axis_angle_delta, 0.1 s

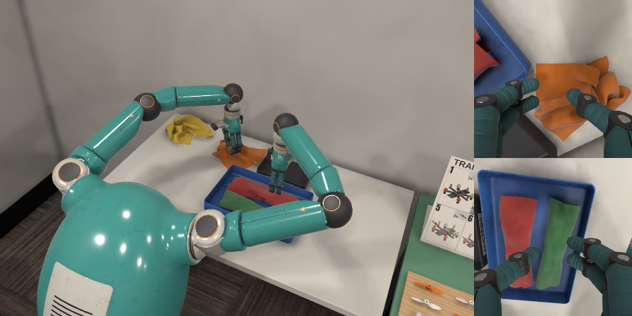R 421 -303 170, 0 -1 -100, -99 -14 0, 32, tips 0 -25 145, 12 24 147, -12 24 147. L 609 -49 98, 0 -1 -100, 64 77 -1, 32, tips 0 25 146, 12 -24 147, -12 -24 147. Base. Camera -632 -590 1163, 71 29 -64, 42 -91 5

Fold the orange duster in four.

right position: -0.4 0.4 0.1; rotation: -0.03 0.01 1.00 1.0; thumb: 0.0 0.0 0.0; index: 0.0 0.0 0.0; middle: 0.0 0.0 0.0
left position: 0.7 -1.1 -0.7; rotation: 0.15 0.13 0.98 2.5; gripper: 3.2; thumb: 0.0 0.0 0.0; index: 0.0 0.1 0.0; middle: 0.0 0.0 0.1
base: 0.0 0.0 0.0
